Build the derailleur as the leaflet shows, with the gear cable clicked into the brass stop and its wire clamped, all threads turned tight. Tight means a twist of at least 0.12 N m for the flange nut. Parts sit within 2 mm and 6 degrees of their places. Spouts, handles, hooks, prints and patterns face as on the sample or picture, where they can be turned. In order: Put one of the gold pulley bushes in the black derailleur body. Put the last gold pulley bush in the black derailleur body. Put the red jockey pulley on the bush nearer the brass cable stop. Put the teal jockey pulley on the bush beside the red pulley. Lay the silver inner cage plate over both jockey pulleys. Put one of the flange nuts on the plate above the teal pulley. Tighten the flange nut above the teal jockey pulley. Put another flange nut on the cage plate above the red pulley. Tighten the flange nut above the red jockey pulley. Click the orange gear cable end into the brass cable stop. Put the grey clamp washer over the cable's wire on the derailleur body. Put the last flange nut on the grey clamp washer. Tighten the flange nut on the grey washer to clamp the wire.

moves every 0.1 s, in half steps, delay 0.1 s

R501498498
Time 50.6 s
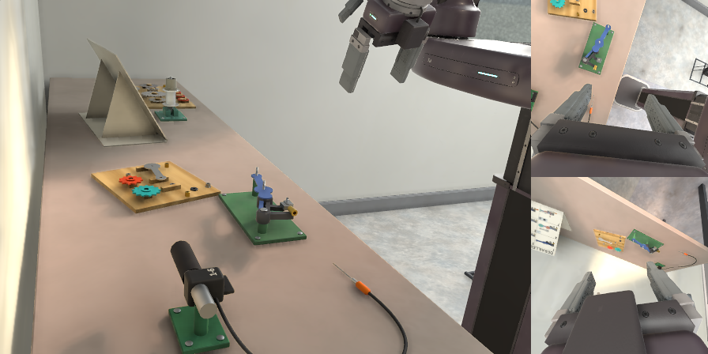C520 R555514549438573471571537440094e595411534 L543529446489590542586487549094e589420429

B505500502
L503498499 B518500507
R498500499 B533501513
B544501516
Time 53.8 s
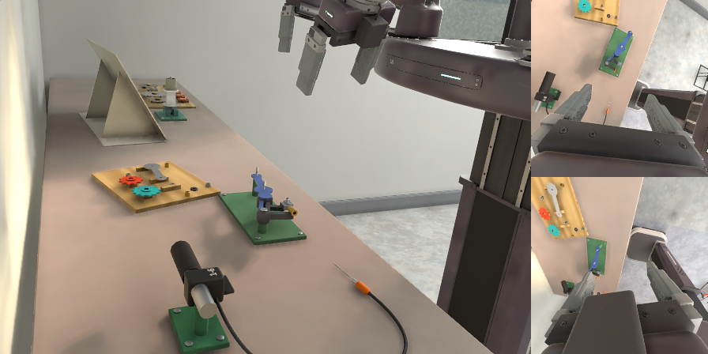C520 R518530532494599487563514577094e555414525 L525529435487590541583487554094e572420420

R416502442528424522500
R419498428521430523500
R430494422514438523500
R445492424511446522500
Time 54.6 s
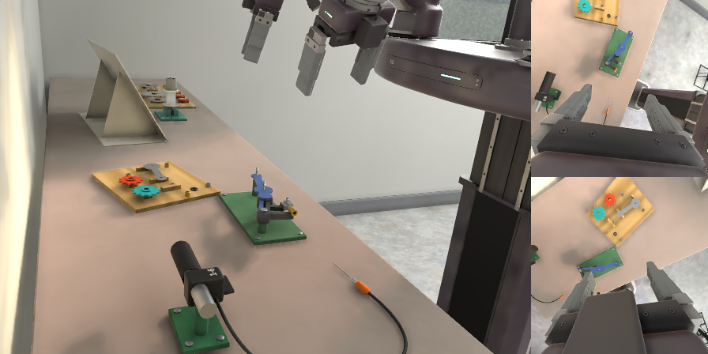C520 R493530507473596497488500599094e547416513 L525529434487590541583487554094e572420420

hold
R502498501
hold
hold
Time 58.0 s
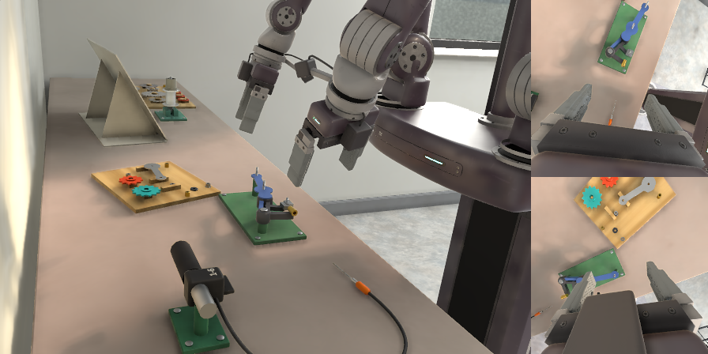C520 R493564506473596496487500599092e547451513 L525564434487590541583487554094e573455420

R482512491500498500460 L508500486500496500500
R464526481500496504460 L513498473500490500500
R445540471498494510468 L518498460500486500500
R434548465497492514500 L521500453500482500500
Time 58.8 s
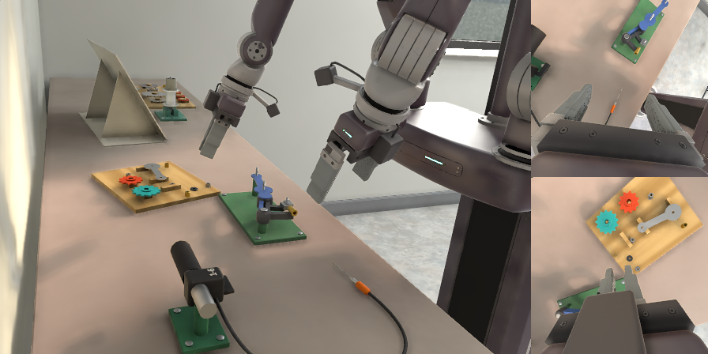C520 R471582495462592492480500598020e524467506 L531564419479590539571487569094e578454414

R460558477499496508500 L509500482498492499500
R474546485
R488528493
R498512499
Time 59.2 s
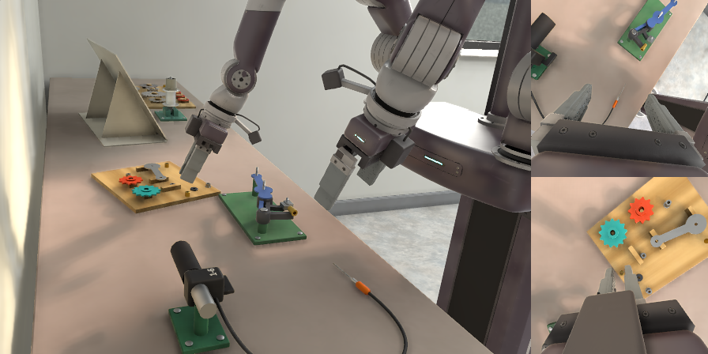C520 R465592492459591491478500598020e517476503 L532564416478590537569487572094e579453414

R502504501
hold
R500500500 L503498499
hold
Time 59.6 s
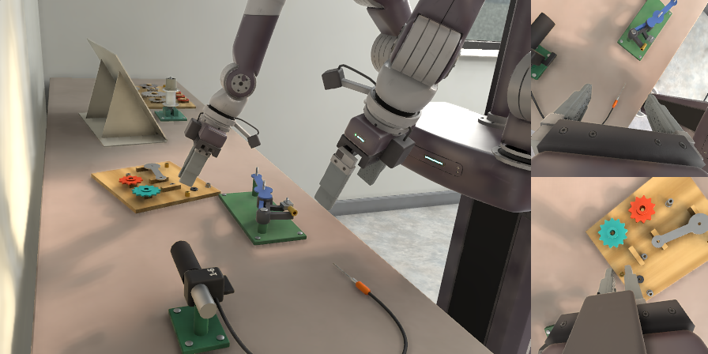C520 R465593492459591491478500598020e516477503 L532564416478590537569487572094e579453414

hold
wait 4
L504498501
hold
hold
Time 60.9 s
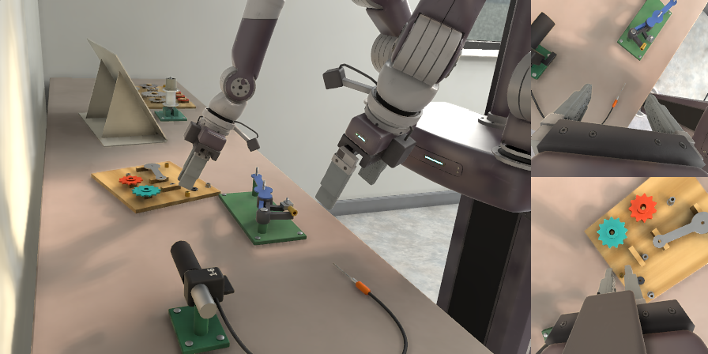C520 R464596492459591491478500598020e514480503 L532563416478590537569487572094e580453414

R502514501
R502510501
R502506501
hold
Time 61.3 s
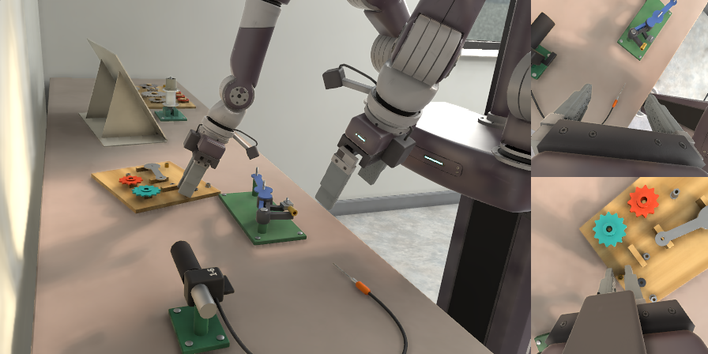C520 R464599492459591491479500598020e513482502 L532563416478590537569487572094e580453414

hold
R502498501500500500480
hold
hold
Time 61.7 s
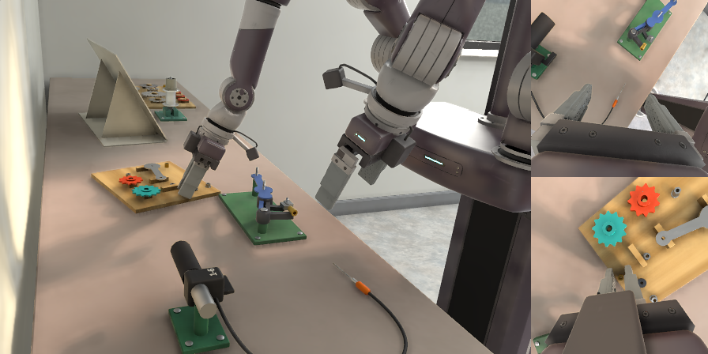C520 R464599492459591491479500598009e513482502 L532563416478590537569487572094e580453414

hold
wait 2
R503482499
R507462499498498499500
R519436495498496499500
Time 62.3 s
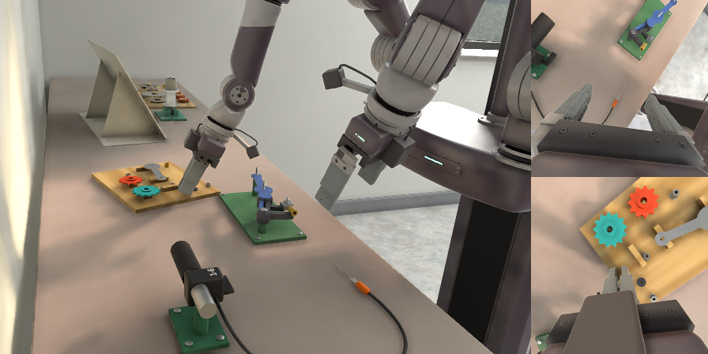C520 R465596492459591491478500598009e515479503 L532563416478590537569487572094e580453414

R536420491500496500500
R556420484500492500500e558428500 Le500500500
R571432479500488500500
R583450475500486500500
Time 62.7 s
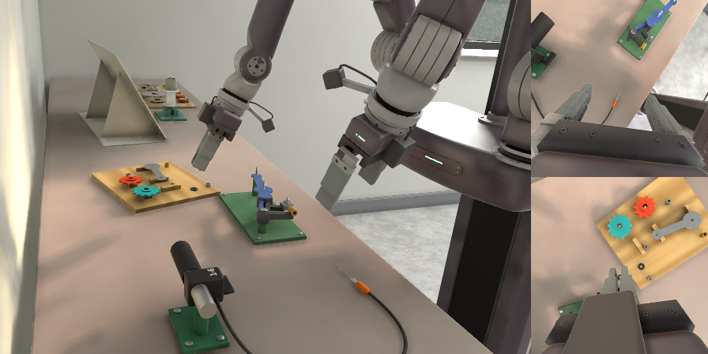C520 R475580489459590488473500596009e527465503 L532563417478590537569487571094e580453414

R593466473501484498500
R598482471501482498500
R596496470499480497500
R588514475499482497500
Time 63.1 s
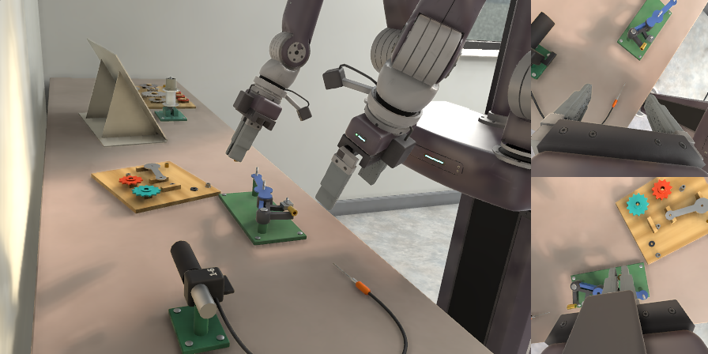C520 R494576483461591484461500592009e539458502 L532563416478590537569487571094e580453414

R568524480500484500500
R544524488500488500500
R519518495
R506510500
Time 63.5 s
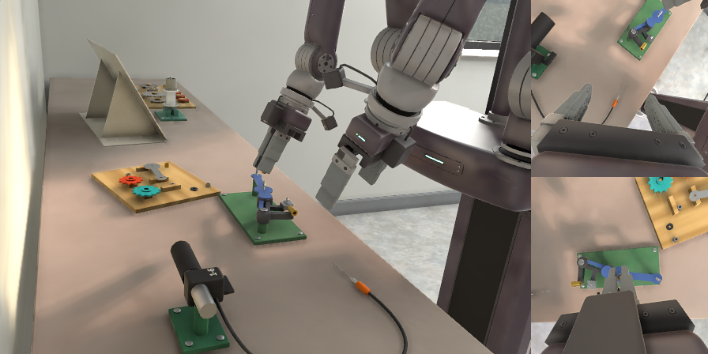C520 R504580480462591481454500589009e539460498 L532563416478590537569487571094e580453414

R504506501
hold
hold
hold
hold
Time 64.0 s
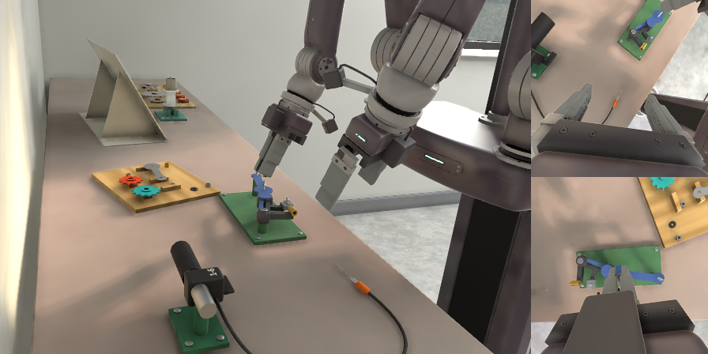C520 R504581480463591480454500589009e539461498 L532563416478590537569487572094e580453414

hold
R500502500
R501506498
R503508499
R502506501
R502506501
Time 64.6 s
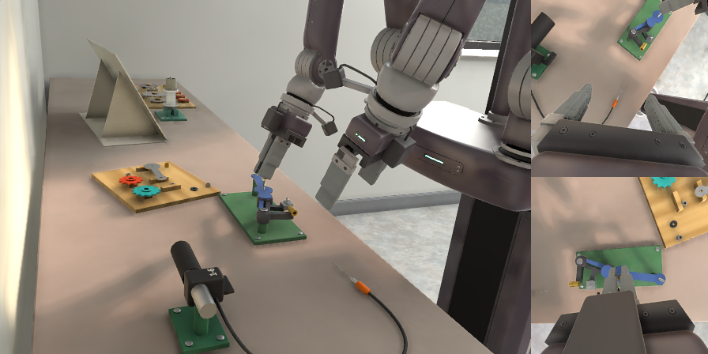C520 R504583480463591481454500589009e537462497 L532563416478590537569487572094e580453414

R502508501
hold
hold
hold
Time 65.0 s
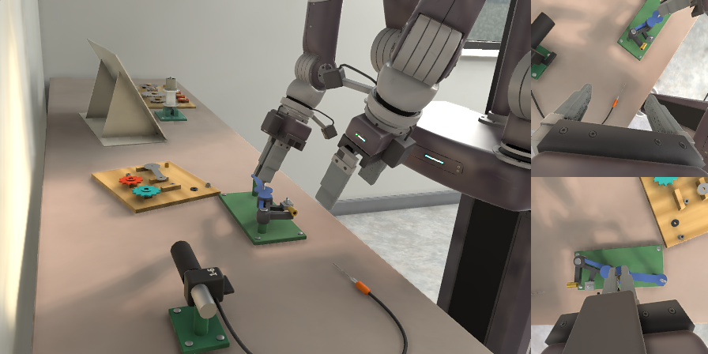C520 R504584480463591481454500589009e536464496 L532563416478590537569487572094e580453414

R502510501
R502520501
R502518501
R502510501
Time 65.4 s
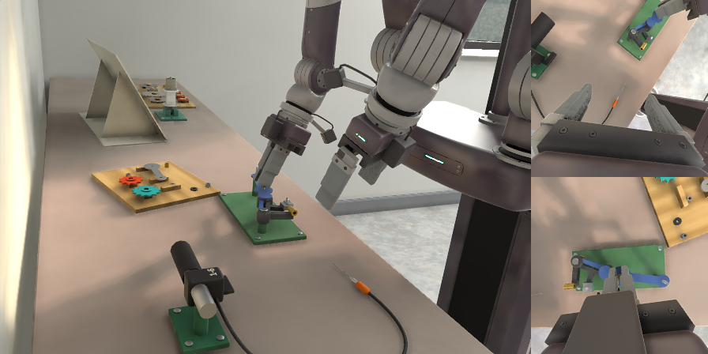C520 R504587480463591480454500589009e534466495 L532563416478590537569487572094e580453414

hold
R503500503
hold
hold
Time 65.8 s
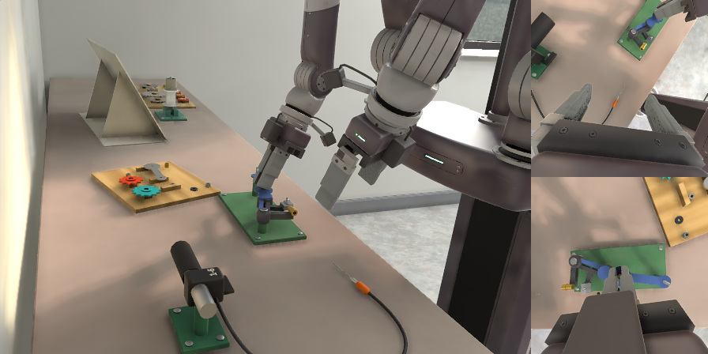C520 R504588480463591480454500589009e533467495 L532563416478590537569487572094e580453414

R502498501500500500511
hold
R502498501
hold
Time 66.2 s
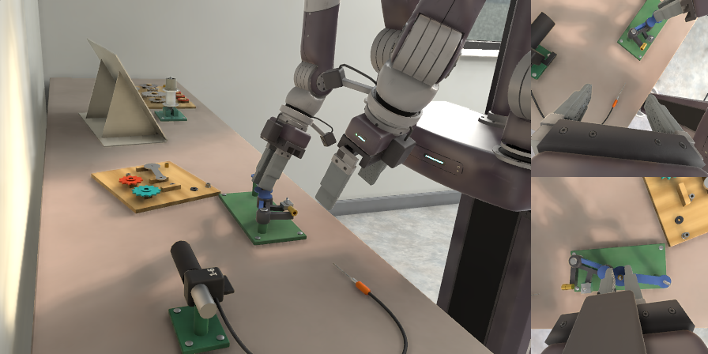C520 R504588480463591480454500589020e533467495 L532563416478590537569487572094e580453414

R502496501
R499480504500502500500
R491462511500506500500
R468446532500518500500
R443442555498530499500
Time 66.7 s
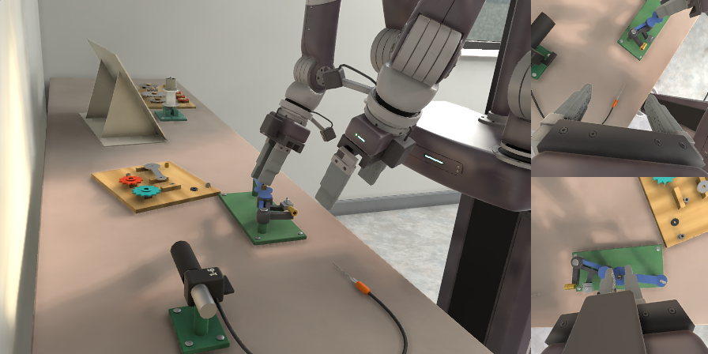C520 R502583482462591482457500590020e537461499 L532563416478590537569487571094e580453414

R426454571494542498500
R415474582495548496500
R412490585495550496500
R412500585493550497500
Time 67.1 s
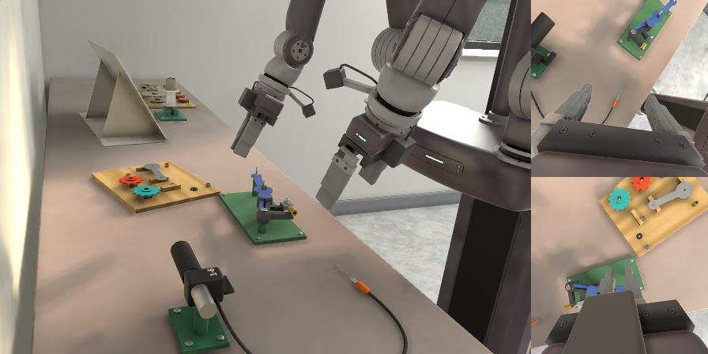C520 R487575496460591490486504599020e535459508 L532563416478590537569487572094e580453414

R411508587492548499500
R416512585494542500500
R432514572497534501500
R446512558499526502500
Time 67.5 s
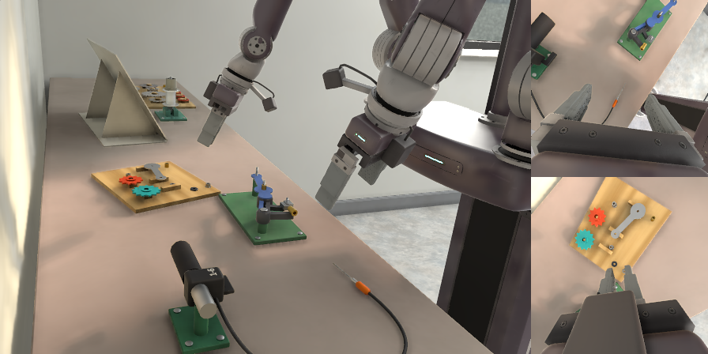C520 R469577513460592498517509598020e525464515 L532563416478590537569487572094e580453414

R454512550502524501500
R457514547504522500500
R464518541509518499500e457520506 Le496500499
R467520534509516499500e477530504
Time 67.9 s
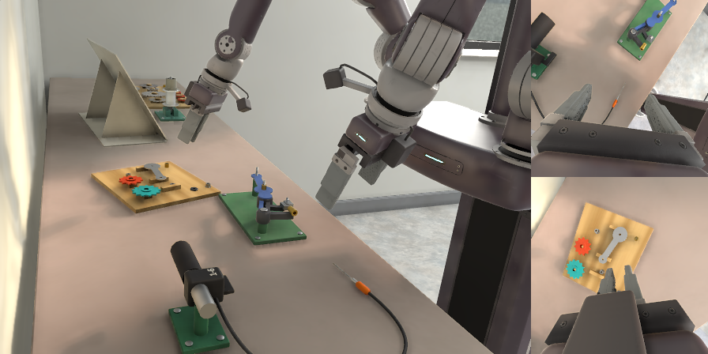C520 R459580523460592505532509594020e515466518 L532563417478590537569487572094e578452413

R468516532507516499500
R465508533506516500500
R465520533507514499500
R458532539509512499500
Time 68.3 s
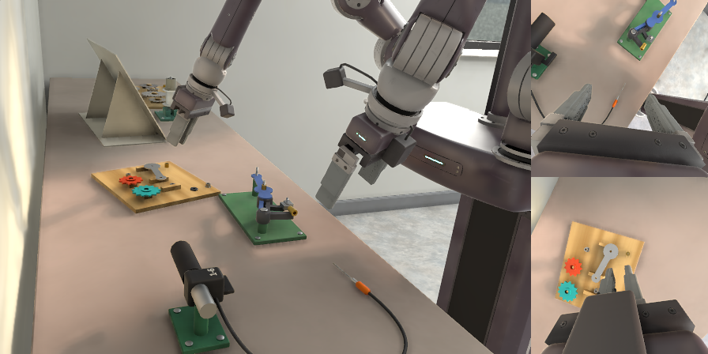C520 R453584529461591513542505591020e510473519 L532563417478590537569488572094e580453414

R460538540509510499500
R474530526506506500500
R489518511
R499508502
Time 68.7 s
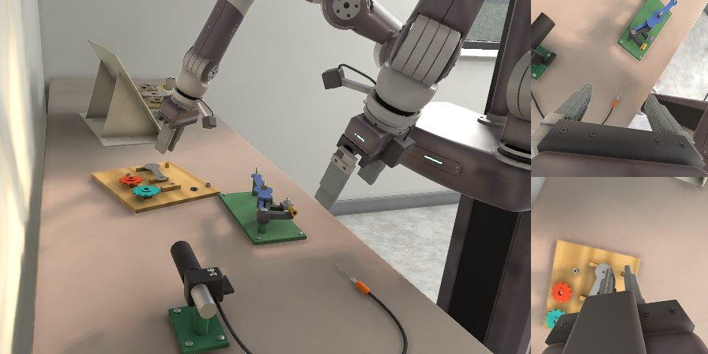C520 R446591536463591520547500588020e505481521 L532563417478590537569487572094e580453414

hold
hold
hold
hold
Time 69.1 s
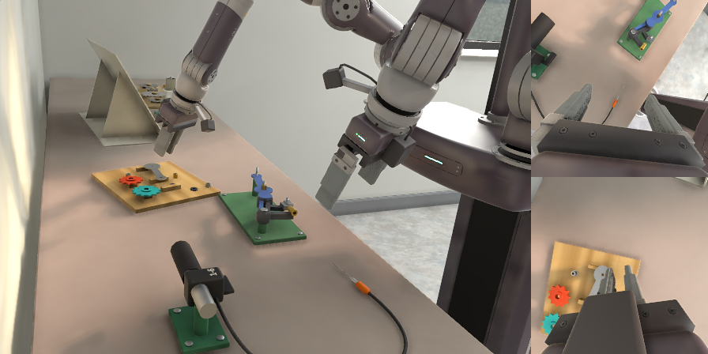C520 R446592536463591520547500588020e505481521 L532563417478590537569487572094e580453414

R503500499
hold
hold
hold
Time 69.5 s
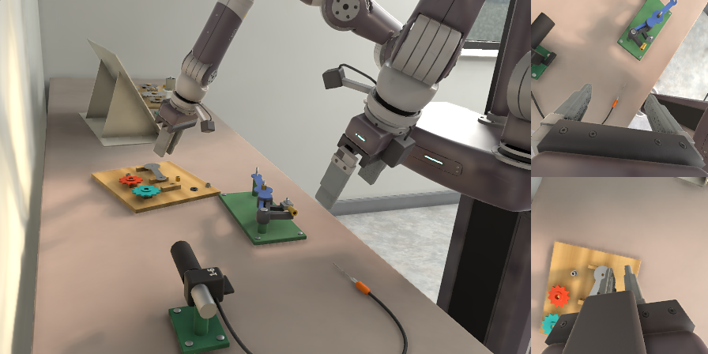C520 R446592536463591520547500588020e505482521 L532563417478590537569487572094e580453414

R506496491496496500500
R509496482490490503500
R516496470490478503500
R522498461493466501500
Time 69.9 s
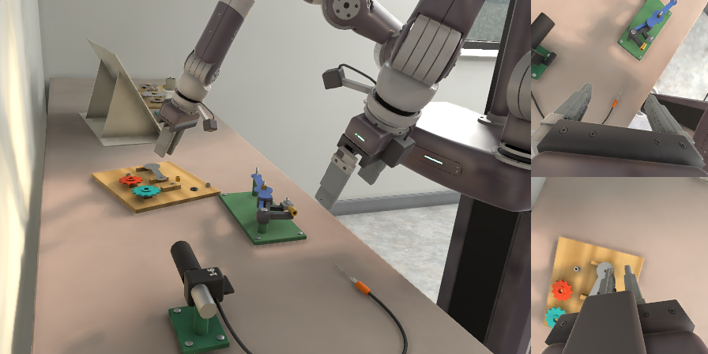C520 R447592533461591513540505591020e506480521 L532563417478590537569487572094e580453414

R527498450497456501500
R534500443506448500500
R541502435514444502500
R541504437513452501500
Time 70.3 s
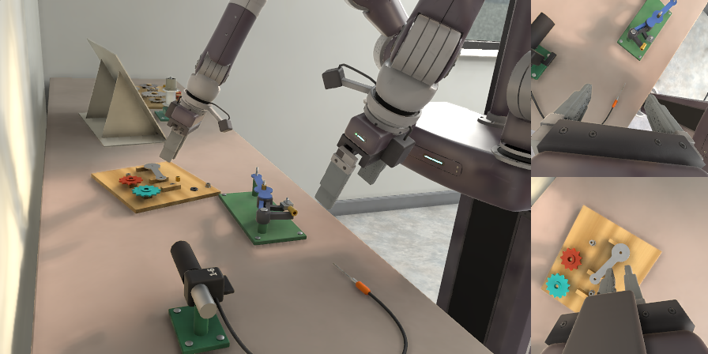C520 R452591521458591502506501600020e514480518 L532563417478590537569487572094e580453414

R532502448506466500500
R520502471498482499500
R508502490
R504502500496498499500
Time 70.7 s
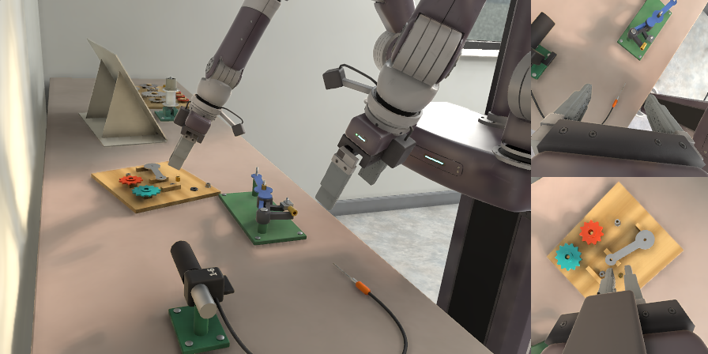C520 R456592514458591496490499599020e518481516 L532563416478590537569487571094e580453414

R502502501
hold
hold
hold
hold
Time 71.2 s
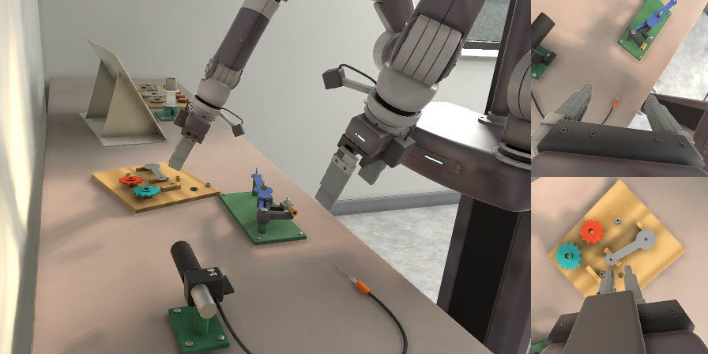C520 R456592514458591495489500599020e518482516 L532563417478590537569487572094e580453414

hold
R504512500
R505522498
R505524498
R504520500
R502516501
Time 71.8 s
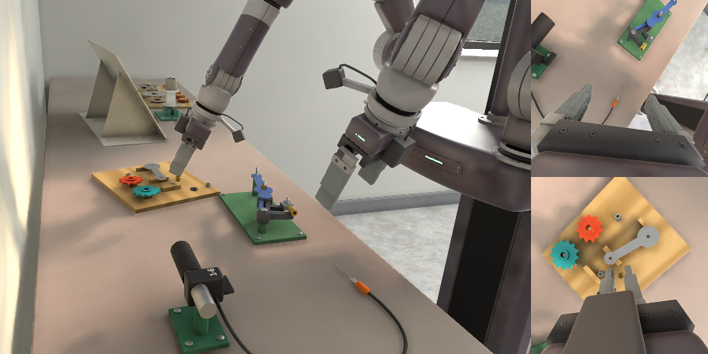C520 R456597514458591495489500599020e518487516 L532563417478590537569487572094e580453414

R502510501
hold
R502500501
hold
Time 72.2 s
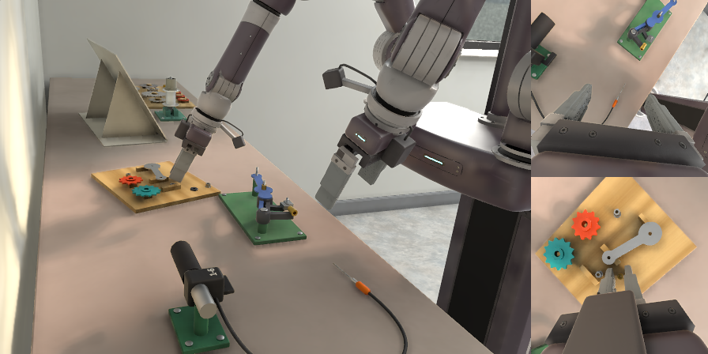C520 R456599514458591495489500599020e518488516 L532563417478590537569487572094e580453414

R503500499500500500480
hold
R502498501
R502498501
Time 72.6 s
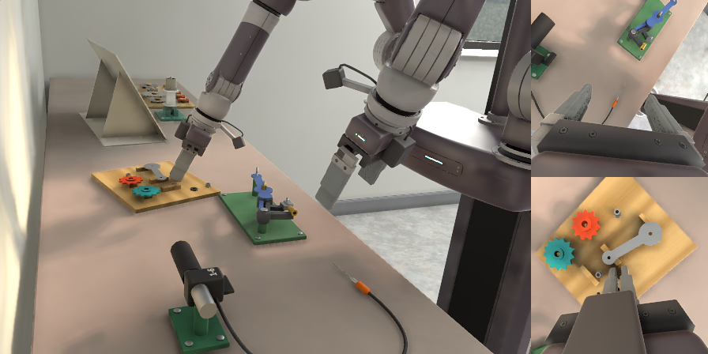C520 R456599514458591495489500599008e518489516 L532563417478590537569487572094e580453414

hold
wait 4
Re511508500 Le498500499
hold
Re515510500 Le498500499
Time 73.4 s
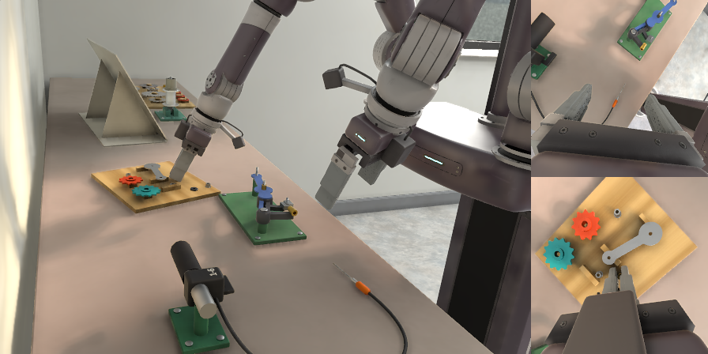C520 R457599514458591495489500599008e520489516 L532563417478590537569487572094e580453414

hold
Re519514501 Le496500499
R503496499e523516501 Le496500499
R504482500502500501500e519496497
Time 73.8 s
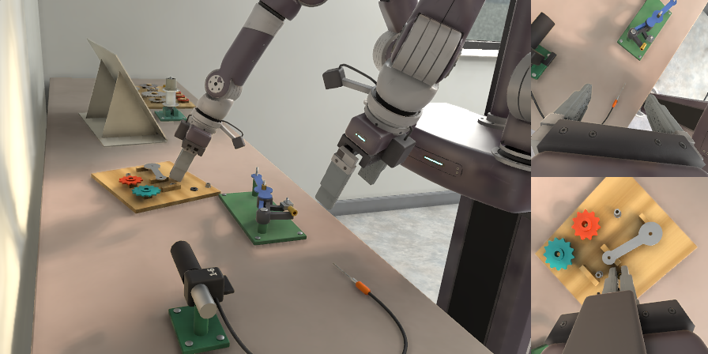C520 R457599514458591496489500599008e524492516 L532563417478590537569487571094e579453413

R507462499504500501500e507466494 Le500502500
R519436495504500500500e514436493 Le503502499
R539420490504498500500
R561418482
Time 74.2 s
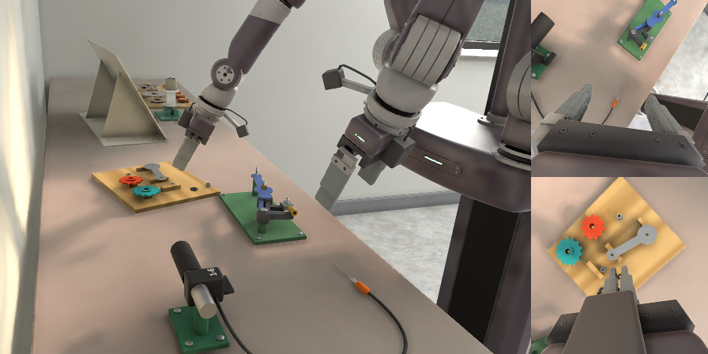C520 R460588513458591498489497599008e528481515 L532563417478590537569487572094e579453414

R579430476498498499500
R591446472496496499500e572440492 Le502500501
R597462468496494499500e568446493 Le504502501
R601480468497494497500e561456492 Le504502501
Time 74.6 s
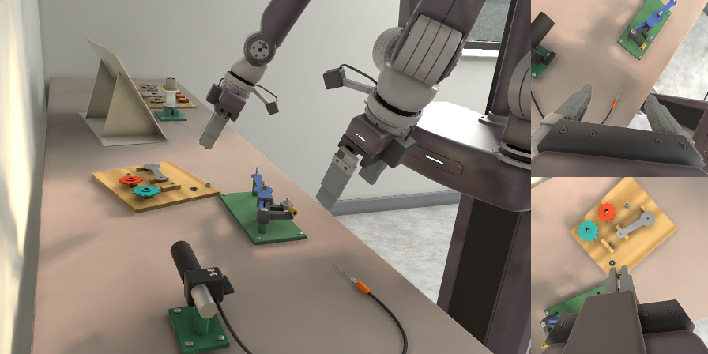C520 R478576507457590496486498599008e544468513 L532563416478590537569487572094e580453414

R604494467497492497500e546462493 Le504502501
R594508469498490499500
R578520473498490499500
R551524482499492497500
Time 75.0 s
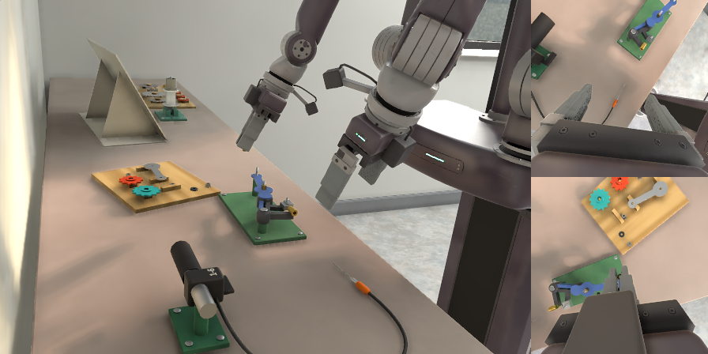C520 R497577501458590492480500598008e552463512 L532563416478590537569487571094e580454414

R523518490
R508512497
hold
R502502501
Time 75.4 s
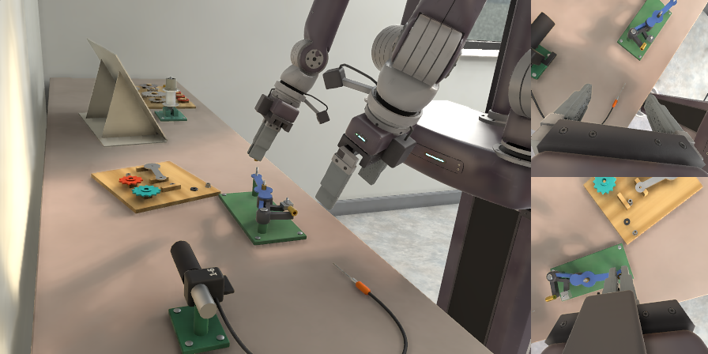C520 R500580500459591491478500598008e551464511 L532563416478590537569487572094e580454414

hold
hold
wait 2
R504506501
R507512503e484506496
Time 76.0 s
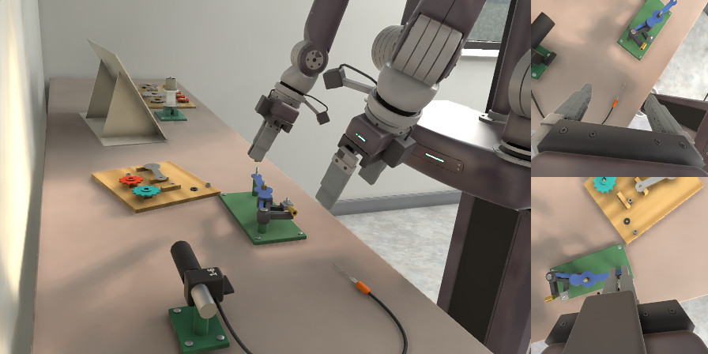C520 R500580500459591491478500598008e551465511 L532563416478590537569487572094e580454414

R506514502e476504495
R502512501e476504495 Le498498499
R500510500e481504494 Le502500501
R502508501e484504496 Le504500501
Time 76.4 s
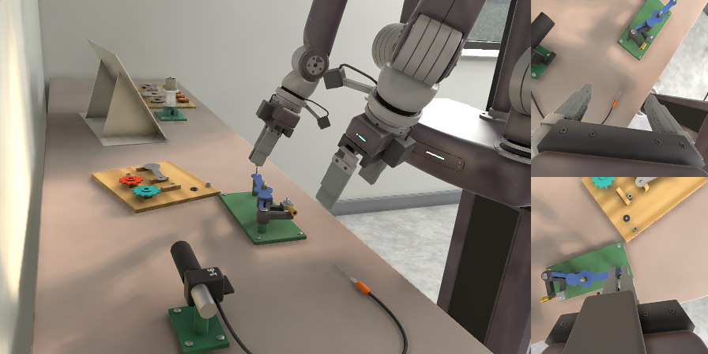C520 R500583500459591491478500598008e546465510 L532564417478590537569487572094e580453414

Re489502496 Le504500501
R502502501
hold
R502498501
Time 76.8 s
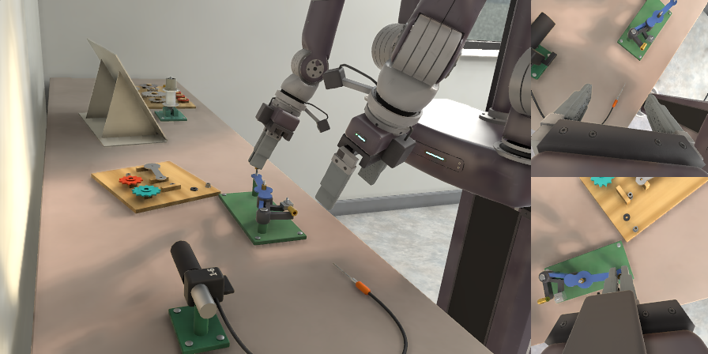C520 R501584500459591491478500598008e545466510 L532563416478590537569487572094e580454414

R502500501
R502510501
R502518501
R502516501
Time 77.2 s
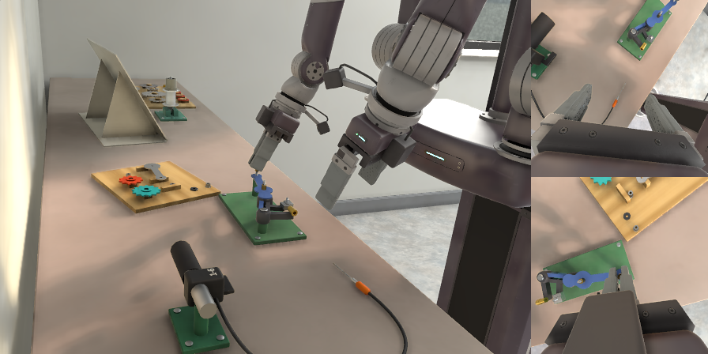C520 R501586500459591491478500598008e543467509 L532563416478590537569487572094e580454414

R502512501
hold
hold
hold
R502500501500500500512
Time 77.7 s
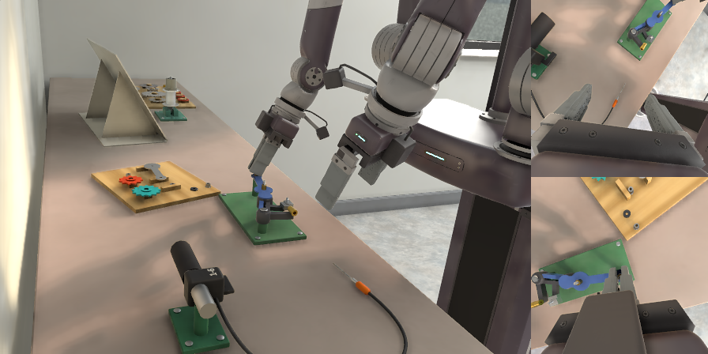C520 R501588500459591491478500598008e542469509 L532563416478590537569487572094e580454414

hold
hold
hold
R500494500
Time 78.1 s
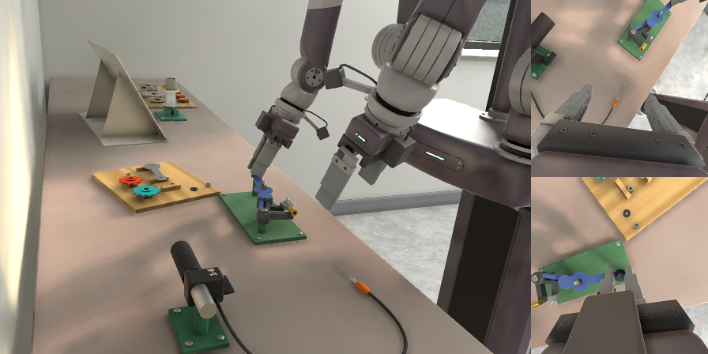C520 R501588500459591491478500598020e542469509 L532563416478590537569487572094e580454414

R497480501
R491464501500500500538
R470448501500502500500
R444440501500504500500
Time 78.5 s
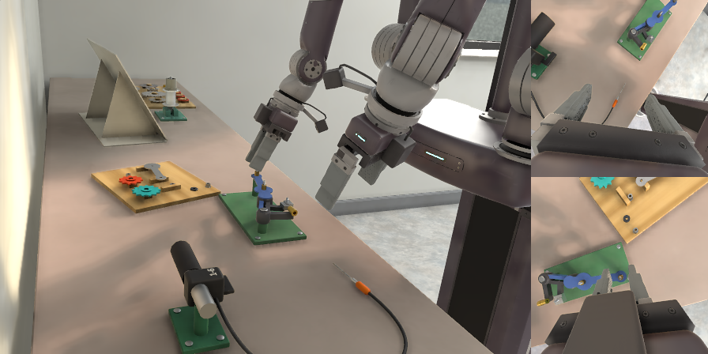C520 R498581500459591491479500598058e545464510 L532563416478590537569487571094e580454414

R418450499500506500500
R405468500501506498500
R400484501501506496500
R399494500501506498500
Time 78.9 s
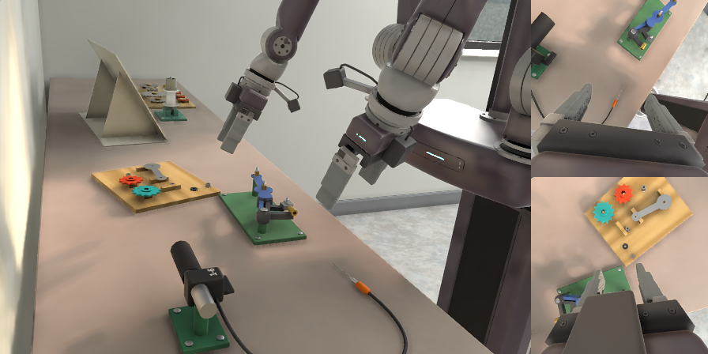C520 R479574500461592493483500599058e539463510 L532563416478590537569487572094e580454414

R398502502501506498500
R400508503501504498500
R402514502501504498500
R403520500
